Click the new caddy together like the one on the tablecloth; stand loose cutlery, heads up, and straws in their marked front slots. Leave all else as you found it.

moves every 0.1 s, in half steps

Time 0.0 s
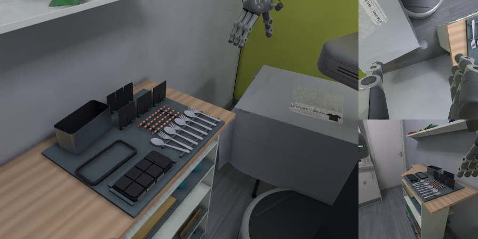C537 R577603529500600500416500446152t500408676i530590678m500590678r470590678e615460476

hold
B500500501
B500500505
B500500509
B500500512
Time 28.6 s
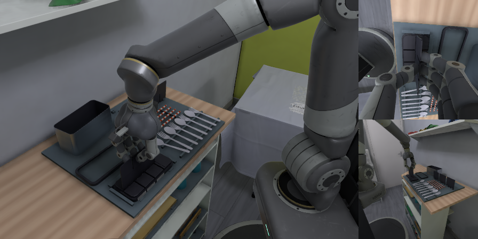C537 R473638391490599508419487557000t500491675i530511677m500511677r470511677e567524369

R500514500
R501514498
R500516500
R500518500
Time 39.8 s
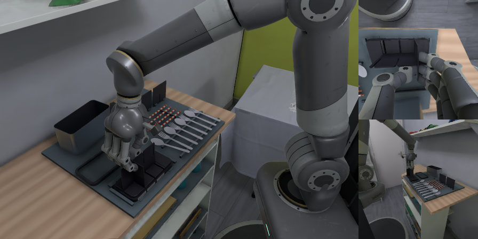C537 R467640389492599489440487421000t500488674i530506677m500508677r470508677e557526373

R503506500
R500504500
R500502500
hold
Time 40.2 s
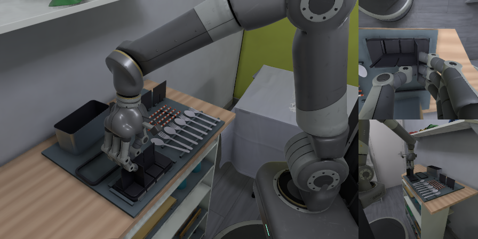C537 R467640389492599489440487421000t500487675i530507677m500508677r470508677e557526373

hold
Rt500510496i500495498m500495498r500495498
R501500498t500500499i500499500m500499500r500499500
Rt500498500i500501500m500501500r500501500
R500500500t500497500i500503500m500503500r500503500
R502490501t500497500i500504500m500504500r500504500
R502474501t500492500i500510499m500511500r500510500
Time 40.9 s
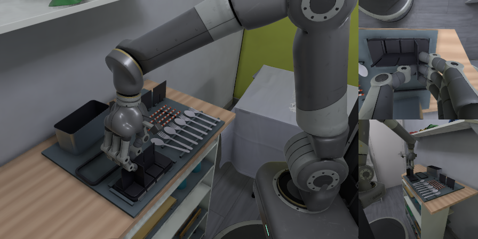C537 R467638389493599490440487421004t500484675i530510677m500511677r470512677e557526373

R502456501t500486500i500516500m500515500r500514500
R499448507500502500500t500488501
R500456528500512500500t500494501m500508501r500508501
R502470551500524500500t500498501i500504501
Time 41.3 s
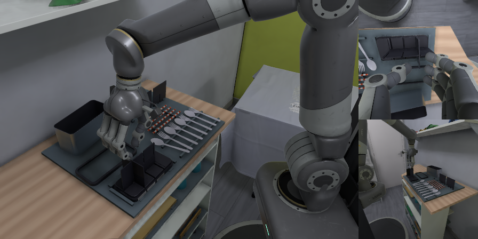C537 R467629393491599490435487426029t500472675i530524678m500525678r470524678e561525373

R504488576500536500500
R506502596500546503500
R505508603500550503500
R504508605500550503500
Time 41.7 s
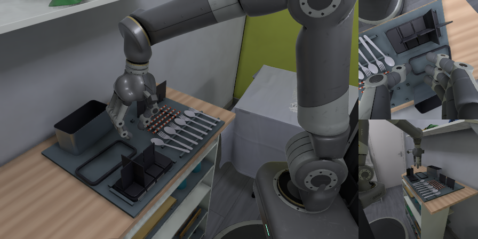C537 R468629414487599494413486453030t500472676i530525678m500525678r470525678e560526375

R503508602502548501500
R506508602502548501500
R503508602500548503500
R505508603500548503500
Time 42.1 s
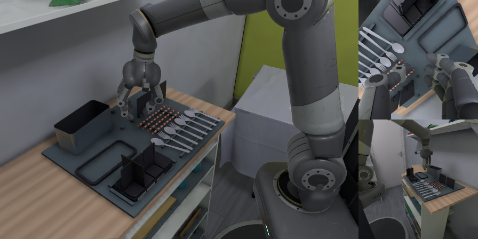C537 R469630437485599499402485488030t500472676i530525678m500525678r470525678e553528380

R505508603502550501500
R503508602502550501500e454522521
R503508602500548503500
R503508602500548503500
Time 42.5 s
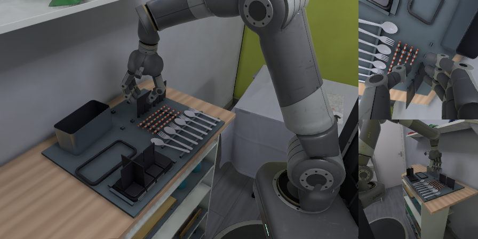C537 R470632461484599504405484526030t500472676i530525678m500525678r470525678e544533386

R505508603502548501500
R504508595502546501500
R502506572502536501500
R503504549502522501500
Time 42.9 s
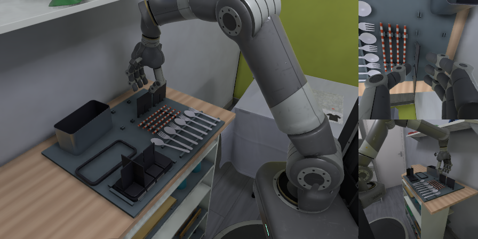C537 R471634479486599509417484554030t500472676i530525678m500525678r470525678e534540394

R499502523502510501500
R501500506502504501500
R501498498
hold
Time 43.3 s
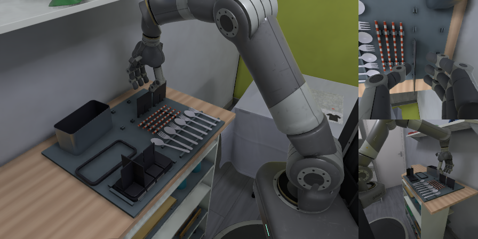C537 R471634481486599510419483557030t500472676i530525678m500525678r470525678e533541395

R500502500t500504500i500495500m500495500r500495500
R500508500t500505500
R500516500502500501500t500505500i500495500m500494500r500495500
R501528498t500505500i500495500m500494500r500495500
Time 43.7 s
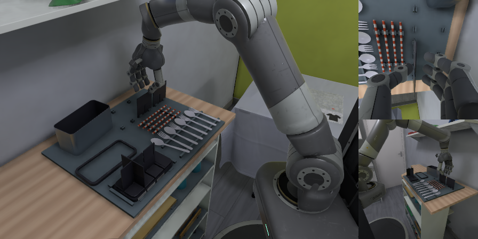C537 R471637481485598510419482557020t500477676i530521678m500520678r470520678e533541395

R501536496502498501500t500505500i500495500m500495500r500495500
R500532497t500505500i500495500m500494500r500495500
R500520500t500505500i500494500m500494500r500494500
R500510500t500505500i500495500m500494500r500494500
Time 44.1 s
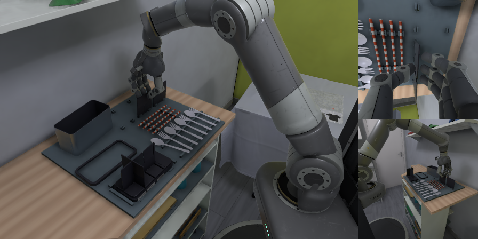C537 R471643481485598511419482556008t500482676i530515678m500514678r470514678e532542395

Rt500505500i500494500m500494500r500494500
Rt500505500i500494500m500494500r500494500
Rt500505500i500494500r500495500
Rt500501500i500499500m500499500r500499500
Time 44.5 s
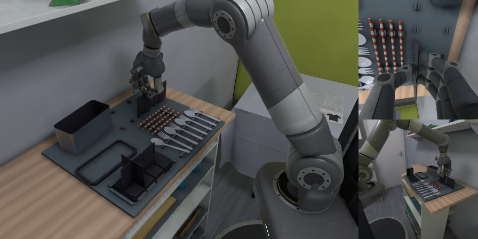C537 R471643481485598511419482556000t500486676i530509679m500509679r470509679e532542395

Rt500508497i500496498m500495498r500496498
R501496498t500516492i500492496m500491496r500492496
R501490498t500522488i500489494m500487493r500489494
R501482498m500488494
R500478500t500521489i500489495m500487494r500489495
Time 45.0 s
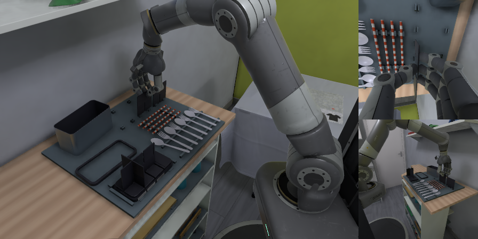C537 R471640481485598511419481556000t500488675i530508677m500508678r470508677e533541395

R500480500
R501486498
hold
R500498500
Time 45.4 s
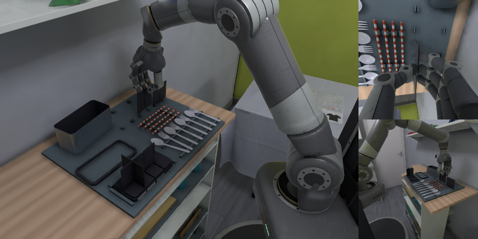C537 R471638481485598511419482556000t500488675i530508677m500508678r470508677e534540394

hold
hold
R505490491503494503500
R511478481508484506500
R520462464512472510500
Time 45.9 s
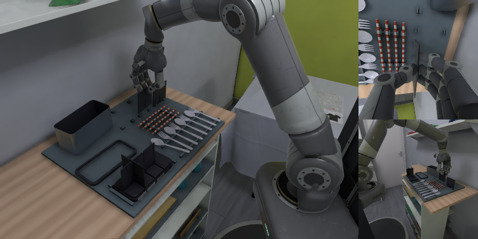C537 R472635479482598513416478550000t500488675i530508677m500508678r470508677e538537392

R524452452517462514500
R525450445517458514500
R523450441517458511500
R517454433510458503500
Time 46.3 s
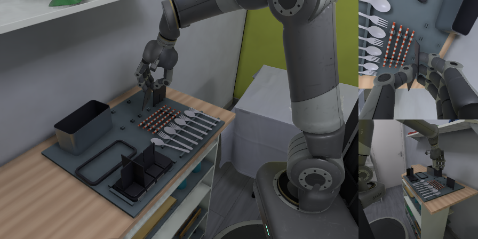C537 R477625467467593517409464519000t500488675i530508677m500508678r470508677e558527383

R512454424505458494500
R504458417502458488500
R501462412500458487500
R499466408500460484500
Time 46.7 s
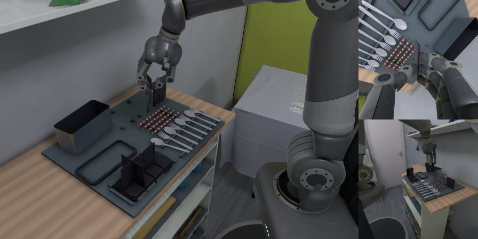C537 R479615449468594510406470487000t500488675i530508677m500508678r470508677e571524377

R497470407500458484500
R493476405497456485500
R491484404497456485500
R486494405496456486500
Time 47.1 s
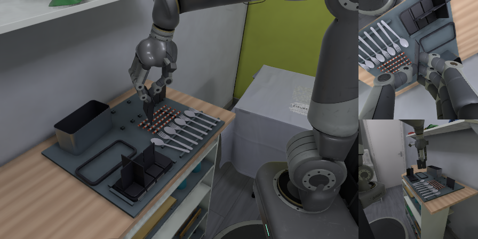C537 R478610427477597501413480456000t500488675i530508677m500508678r470508677e576523374

R484498403496452486500
R483504405496452486500
R483508408496454489500
R485516425498462490500
